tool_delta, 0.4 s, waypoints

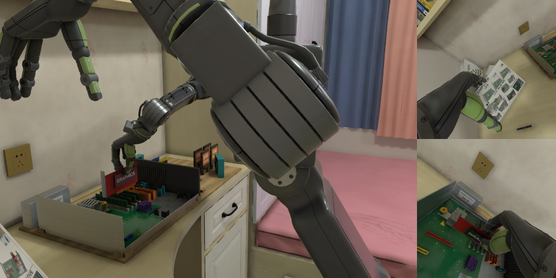R -262 368 1058, -7 100 3, -89 -7 45, 3, tips 16 38 124, 24 56 125, 6 55 125, -10 42 56, -22 42 51. L -209 58 499, 0 100 2, 96 0 -27, 96, tips 15 12 123, 21 -106 124, 4 -106 125, -13 -107 122, -28 -104 102. Base. Camera 531, 0 25 97, 100 1 0

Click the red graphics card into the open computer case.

R586481541501500500497t502515495i498493497m500492496r500499501l500500500 L500500500500500500500 B500500500
